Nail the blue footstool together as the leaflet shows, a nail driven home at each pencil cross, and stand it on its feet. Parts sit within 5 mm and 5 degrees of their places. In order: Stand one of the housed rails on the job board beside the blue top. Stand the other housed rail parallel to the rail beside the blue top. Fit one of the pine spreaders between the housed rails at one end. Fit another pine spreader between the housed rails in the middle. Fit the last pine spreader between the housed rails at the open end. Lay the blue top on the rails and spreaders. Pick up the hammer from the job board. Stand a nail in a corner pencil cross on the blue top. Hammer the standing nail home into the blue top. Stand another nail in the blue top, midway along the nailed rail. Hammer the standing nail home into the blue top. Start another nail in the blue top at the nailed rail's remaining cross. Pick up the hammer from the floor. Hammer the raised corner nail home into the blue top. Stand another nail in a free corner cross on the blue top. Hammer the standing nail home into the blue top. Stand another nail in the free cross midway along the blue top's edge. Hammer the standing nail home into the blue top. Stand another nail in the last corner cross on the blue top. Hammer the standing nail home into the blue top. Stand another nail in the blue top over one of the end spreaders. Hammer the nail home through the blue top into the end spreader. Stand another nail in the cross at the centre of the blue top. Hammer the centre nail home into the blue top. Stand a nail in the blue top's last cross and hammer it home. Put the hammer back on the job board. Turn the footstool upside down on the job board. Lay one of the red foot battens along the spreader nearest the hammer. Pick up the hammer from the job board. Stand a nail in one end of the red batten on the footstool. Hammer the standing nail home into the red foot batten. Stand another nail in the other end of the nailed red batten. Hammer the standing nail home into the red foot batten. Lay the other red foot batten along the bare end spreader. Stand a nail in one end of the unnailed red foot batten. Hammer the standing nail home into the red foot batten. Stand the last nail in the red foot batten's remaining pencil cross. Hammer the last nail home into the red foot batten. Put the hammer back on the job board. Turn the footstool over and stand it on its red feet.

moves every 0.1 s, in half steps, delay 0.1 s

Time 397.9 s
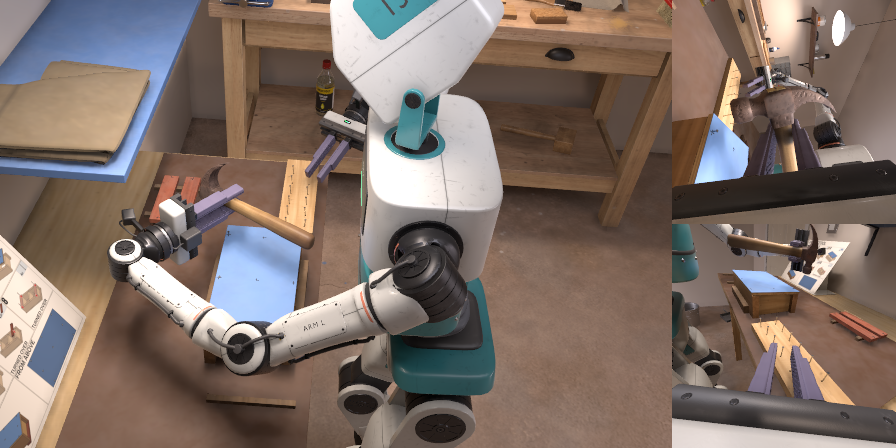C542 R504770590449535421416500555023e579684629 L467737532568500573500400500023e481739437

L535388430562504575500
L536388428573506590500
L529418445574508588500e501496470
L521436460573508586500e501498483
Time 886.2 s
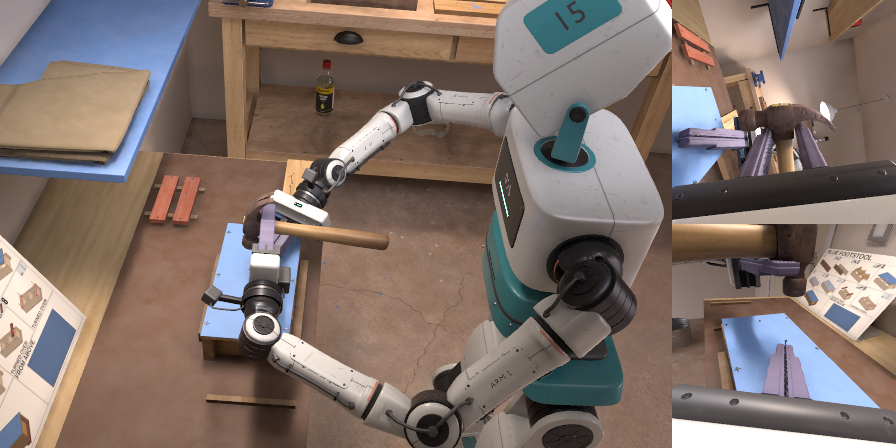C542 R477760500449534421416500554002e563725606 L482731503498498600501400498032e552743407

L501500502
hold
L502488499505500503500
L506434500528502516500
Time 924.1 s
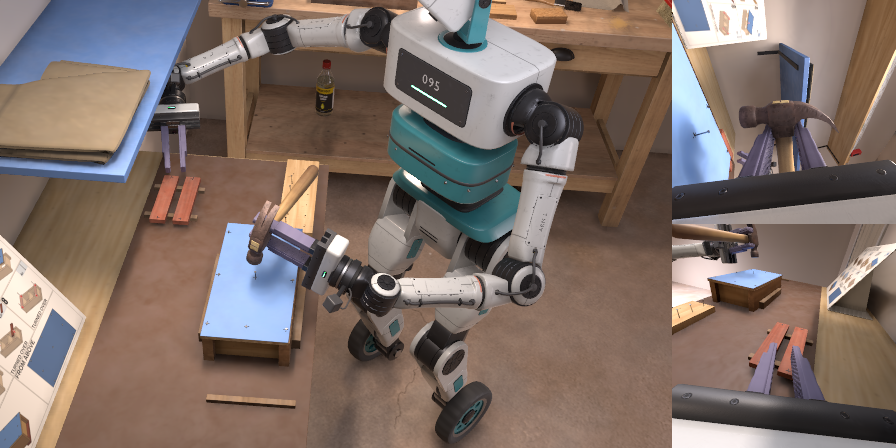C542 R423770592516534407401500483024e481724678 L477724505413472541527404490030e606759500

L484634503517500461500
L469730501530500430500e519494488
L494548500507500487500e507500496
L522356497477498545500e489504506
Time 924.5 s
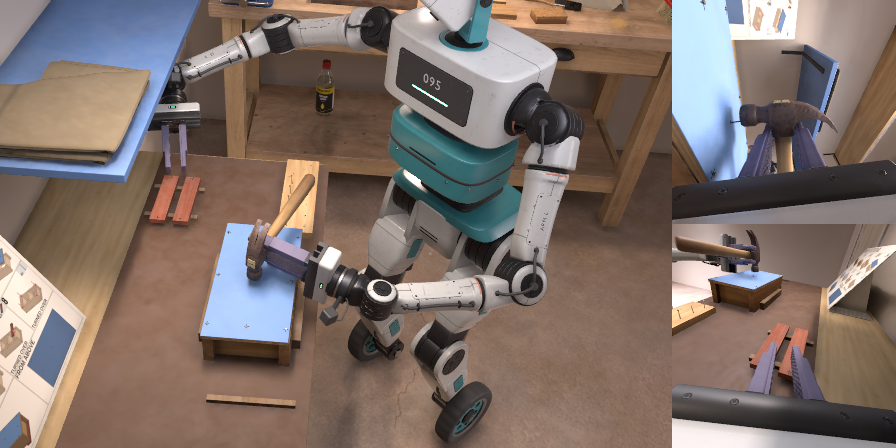C542 R424769592516534407401500483024e481724678 L475744506409487540506402482030e608758499

L522328495479500553500e478506511
L511436503493500517500e491496499
L484632503517500461500e520500496
L469730501530500430500e519494488
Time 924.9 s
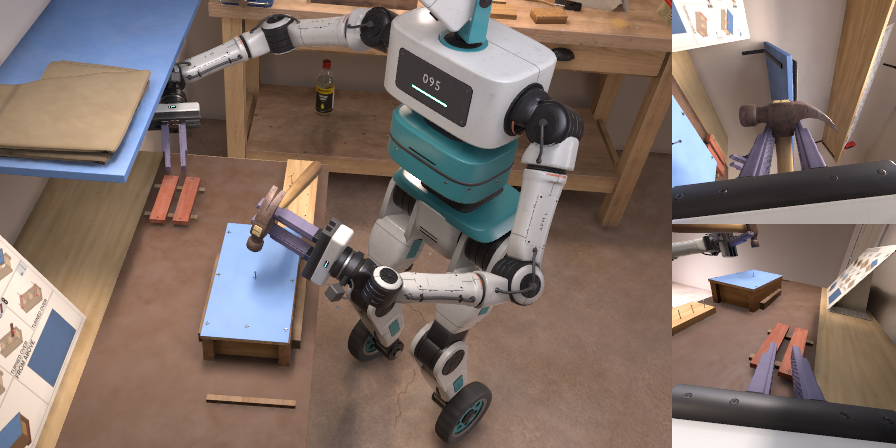C542 R424769592516534407401500483024e481724678 L476735506411481540515402486031e608758499

L496548499507500487500e504502501
L523354499477498545500e489502506
L522328495479500553500
L511436501493500517500
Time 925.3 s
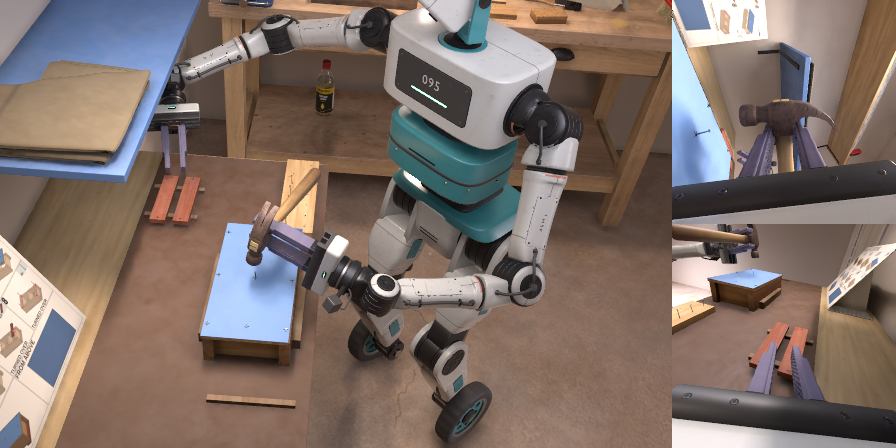C542 R423770592516534407401500483024e481724678 L477724505413472542526404490030e606758500

L484632501517500461500
L469730501530500430500e519494488
L496548499507500487500e506500498
L523356499477498545500e489502506
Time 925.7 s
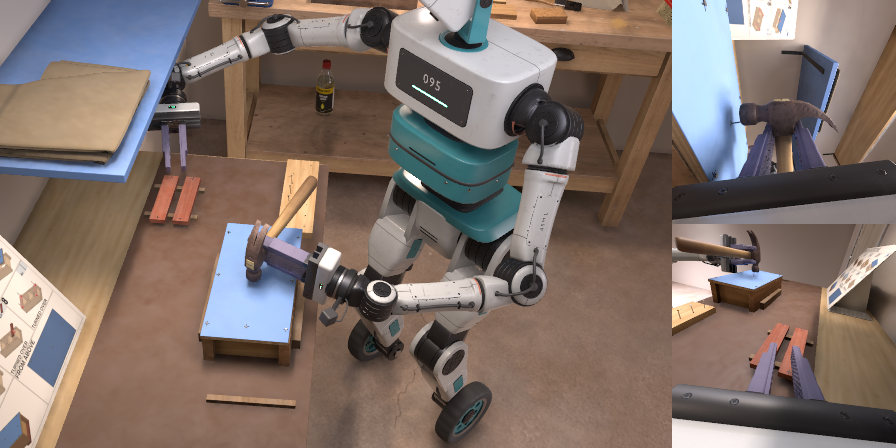C542 R424769592516534407401500483024e481724678 L475744506409487540506402482030e608758499

L522328495479498553500
L511438503492500515500
L484632503517500461500
L469730501531500431500e516494491
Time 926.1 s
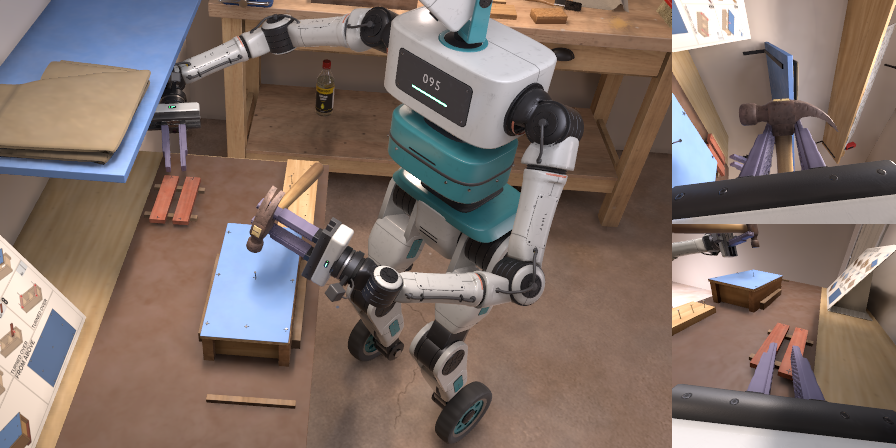C542 R424769592516534407401500483024e481724678 L476736506410481540514402486030e608759500

L496548499507500487500e506500498
L523354499476498543500e489502504
L522328495479500553500e480504509
L511436501491500518500
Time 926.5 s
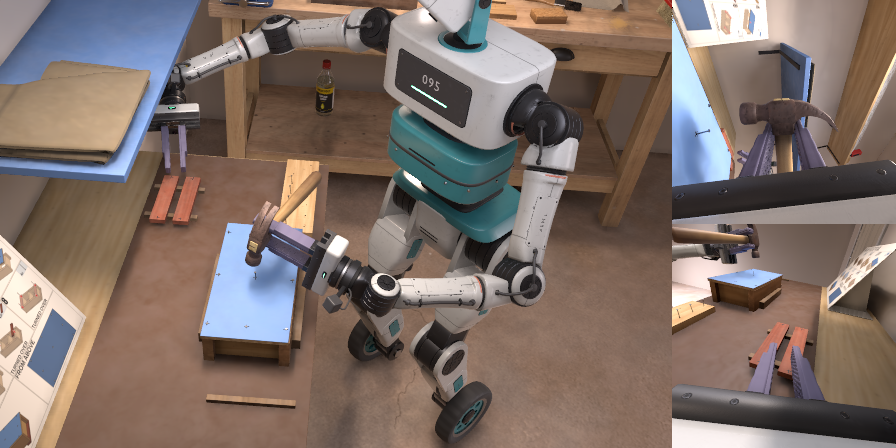C542 R423770592516534407401500483024e481724678 L477724505413472541526404490030e606759500

L484632503517500461500
L469730501531500431500e517494488
L496548499507500487500
L523354499476498543500
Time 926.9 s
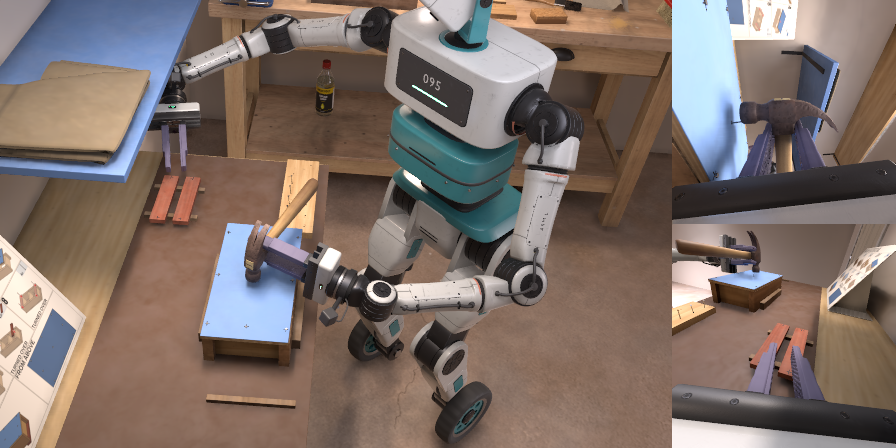C542 R424769592516534407401500483024e481724678 L475745506409487540506402482030e608758499

L522326495479500553500
L511438501493500517500
L484634501517500461500e521498493
L469728501531500431500e520492483
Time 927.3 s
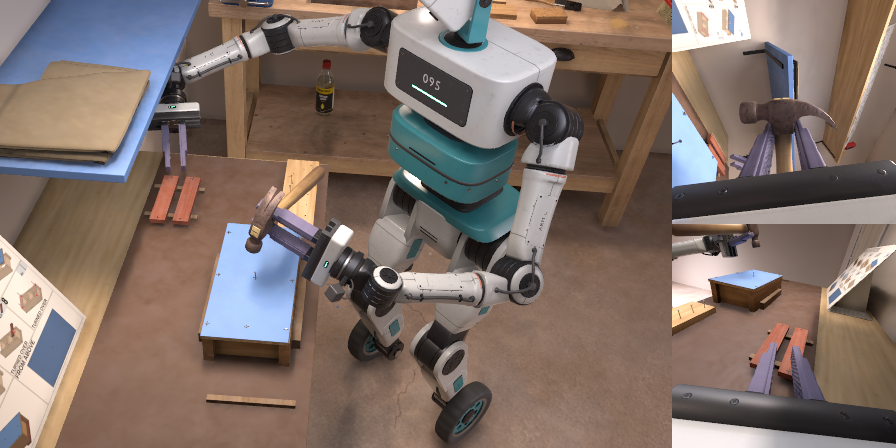C542 R424769592516534407401500483024e481724678 L476736506410481540514402485030e608758500

L496546499507500487500e506500498
L526334502476500550500e487502506
L527310500476500552500
L511444501492500515500
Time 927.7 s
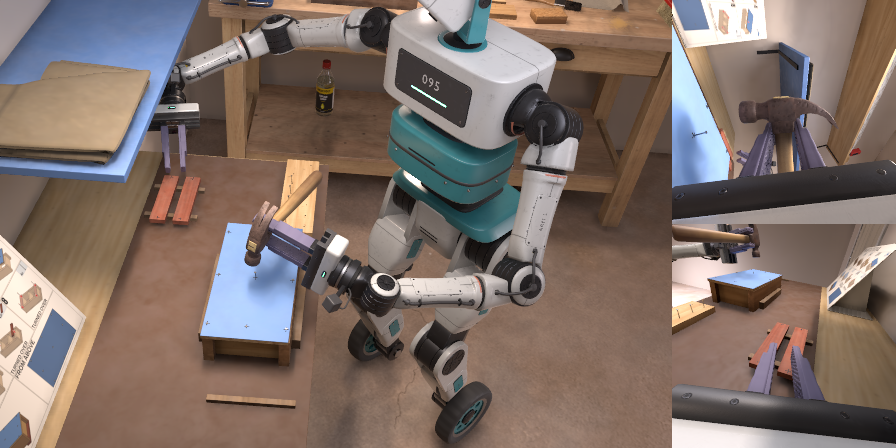C542 R424769592516534407401500483024e481724678 L478724506413472542526404491030e606758500

L481638500519500460500
L467732502531500431500e517496488
L496548501507500487500e506500498
L523332499475498546500e492494496
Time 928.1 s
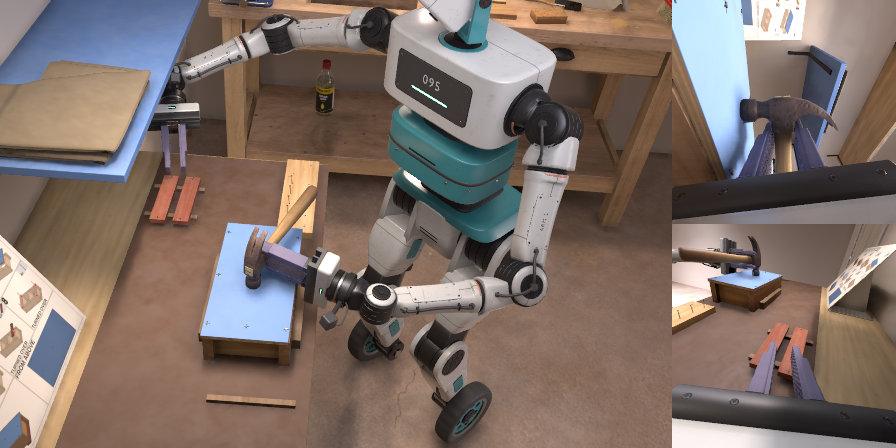C542 R424769592516534407401500483024e481724678 L475747506409487540506402481029e608759500

L522366503466500519500e514460451
L510516512470500465500e535426413
L505566503486498462500
L503524497496500487500
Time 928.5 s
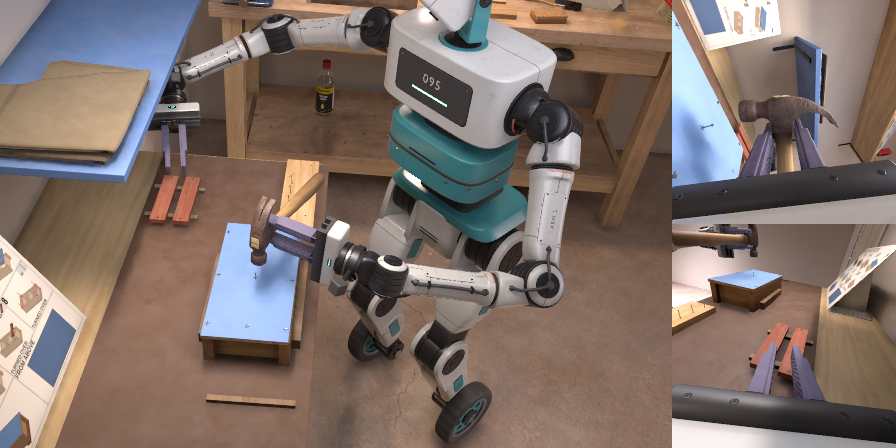C542 R424769592516534407401500483024e481724678 L478737507409499541501400500029e613749488

hold
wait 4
L500496500
hold
hold
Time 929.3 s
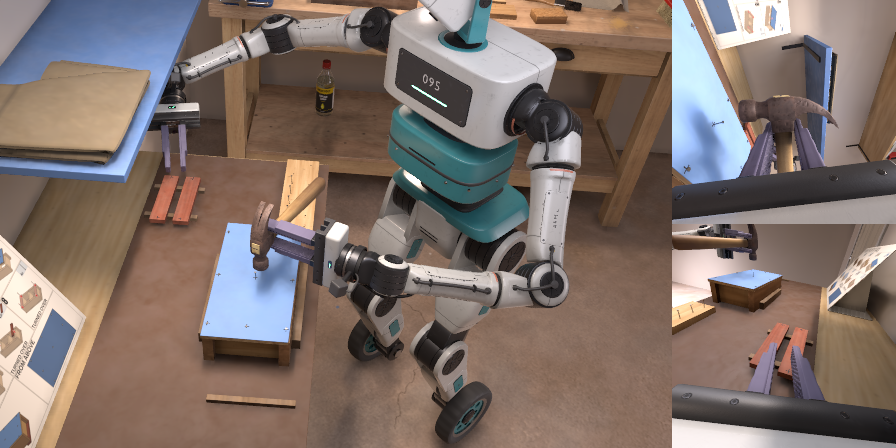C542 R423769592516534407401500483024e481724678 L478737507409500542500400500030e613748488

hold
L541460497456500520500
L578424496414500540500
L578422496397500547500e564480484
L559444500397502547500e543492497
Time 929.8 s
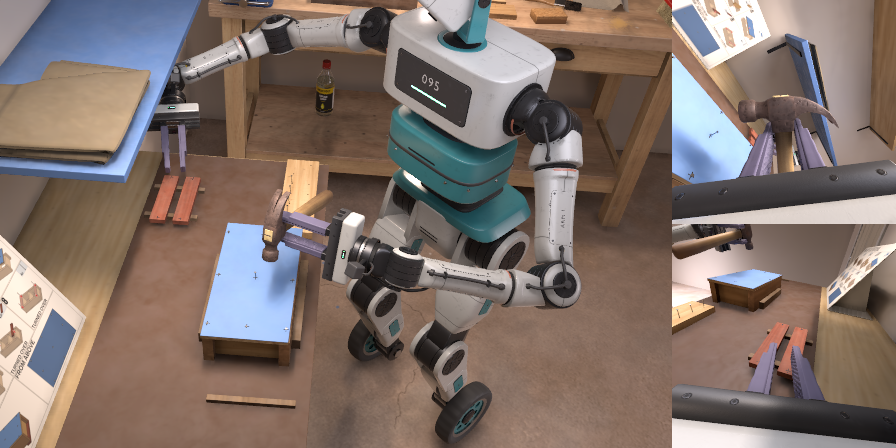C542 R424769592516534407401500483024e481724678 L488727506409500541518410540030e623745485

L544456501397502547500e531502505
L537462499403500545500e523506505
L523474499440500530500e511504503
L509490501480500510511
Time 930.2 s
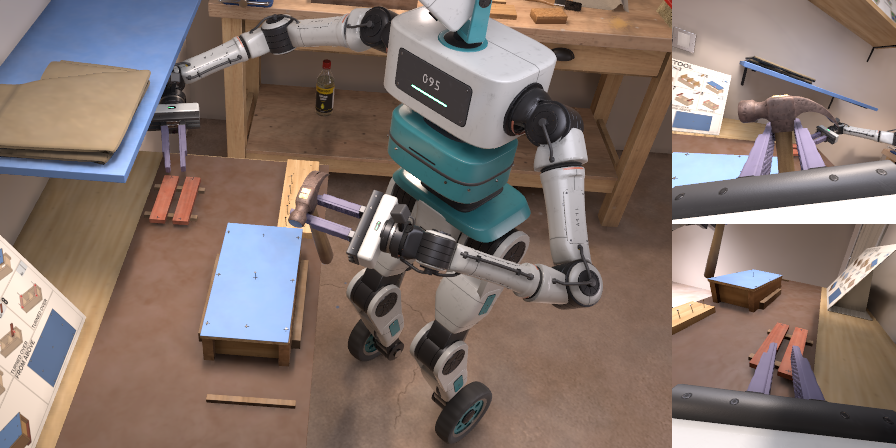C542 R424770592516534407401500483024e481724678 L498718506409500541539469587029e628746486

L500496500
hold
hold
L500496500501500502460
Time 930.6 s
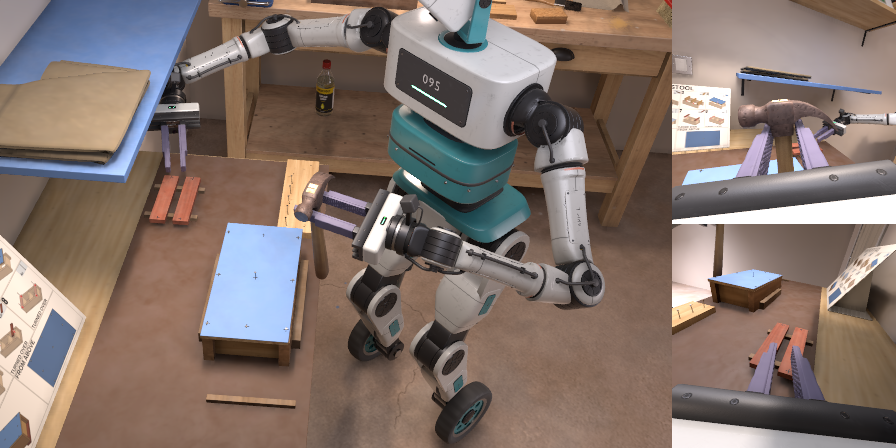C542 R423769592516534407401500483024e481724678 L498718506409500541539472588041e629746486

L501496502500500500460
L500498500500500500500
hold
L501498502
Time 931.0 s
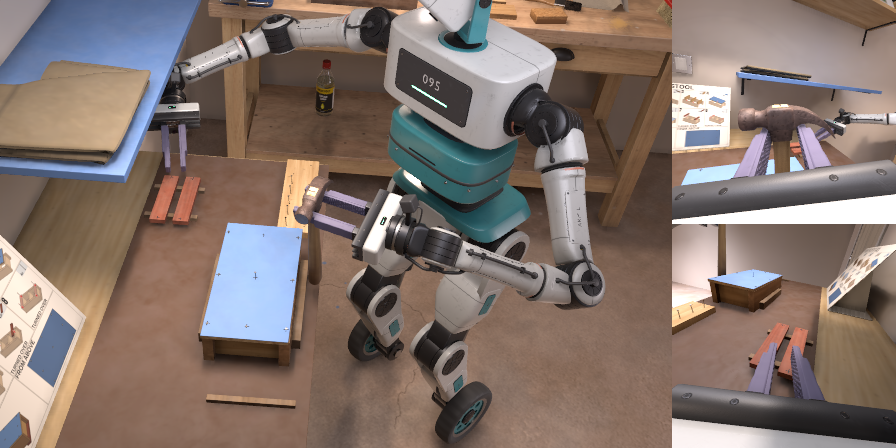C542 R423769592516534407401500483024e481724678 L498718506409500542540473587031e628746486

hold
L498500501508500498500
L484514501544500480500
L467528502582500461500
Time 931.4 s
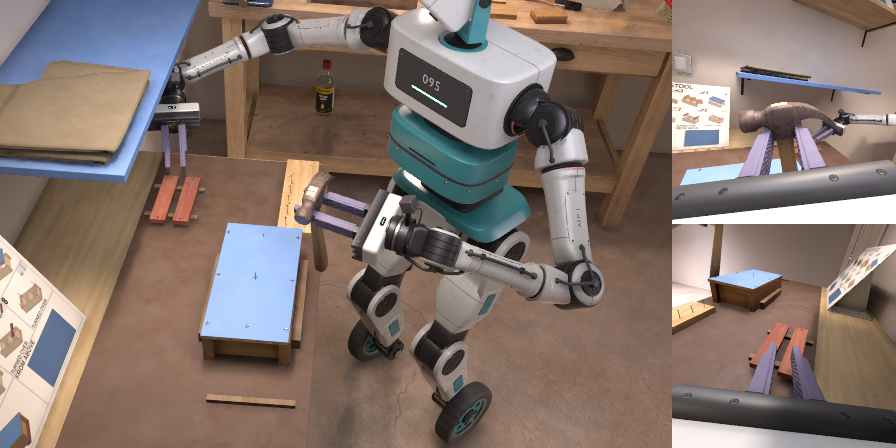C542 R424769592516534407401500483024e481724678 L497718506409500541539466586031e627746486

L457538503599500454500
L451546503601500453500e466498498
L434562502603500453500e449506504
L423570501595498455500
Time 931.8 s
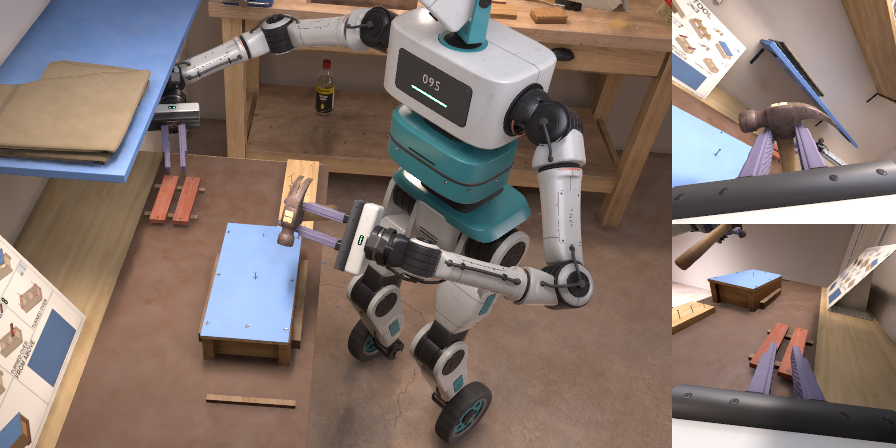C542 R423769592516534407401500483024e481724678 L487728506409500542516408535031e619746486

L447550504559498473500
hold
hold
hold
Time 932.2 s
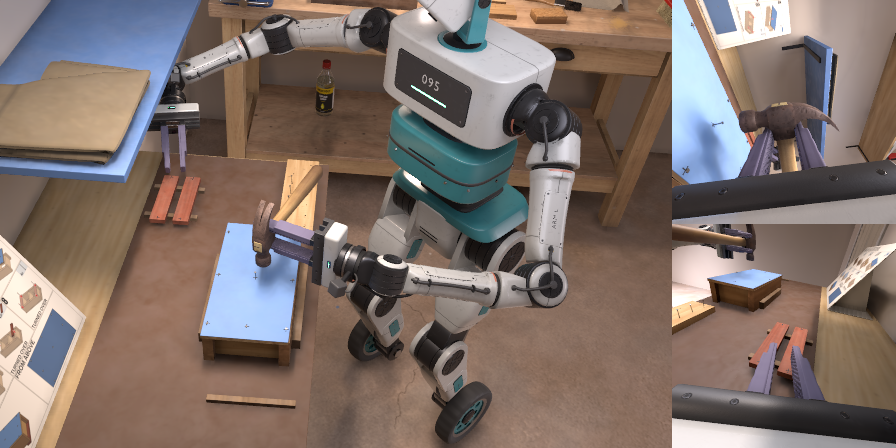C542 R423769592516534407401500483024e481724678 L478737507409500541500400500031e613748488

L497452497502504533500
L498406492506506565500
L501422491507502556500
L503470495
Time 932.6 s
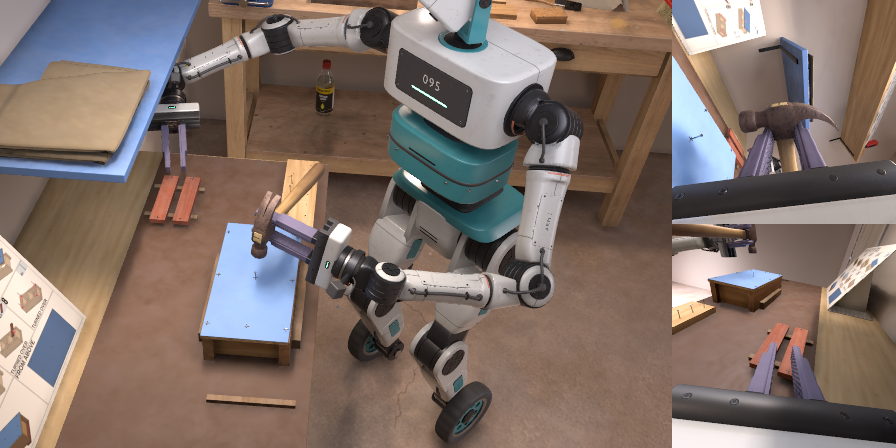C542 R423769592516534407401500483024e481724678 L477725505414473543528404497031e604759501

L487596500515500474500
L470736503531500427500e524496488
L486624502516500464500e515498493
L518376496481498540500e490500503
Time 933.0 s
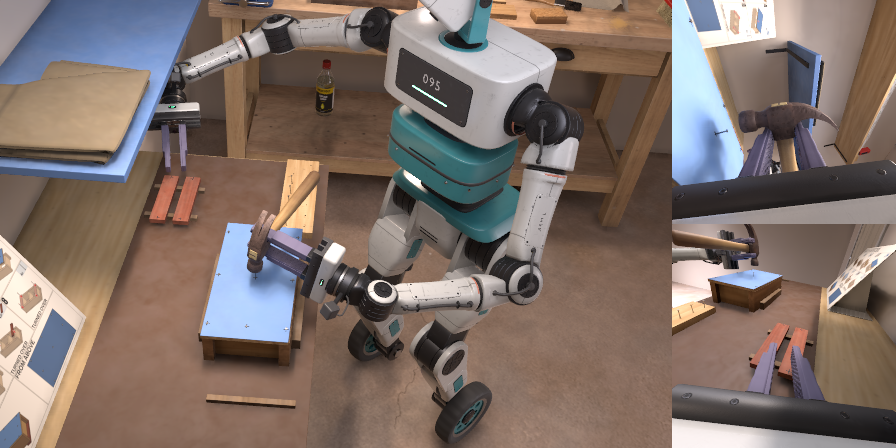C542 R424769592516534407401500483024e481724678 L474745505410484540510402484031e606759501

L522332497475500552500
L517384501486500530500
L493580504509500474500
L467736502530500428500e522496489
